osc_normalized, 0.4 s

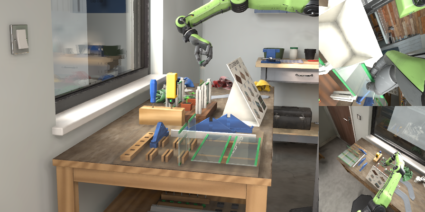R 324 -605 257, 50 16 -85, -28 96 2, 0, tips 15 38 124, 23 53 125, 7 53 125, -10 38 62. Base. Camera 2197 162 451, -87 -46 -19, -47 88 0

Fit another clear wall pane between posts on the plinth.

[0.003, 0.006, -0.114, 0.000, 0.000, 0.000, 1.00, 0.000, 0.000, 0.000, 0.000, 0.000, 0.000, 0.000, 0.000, 0.000, 0.000, 0.000, 0.000, 0.000, 0.000, 0.000]
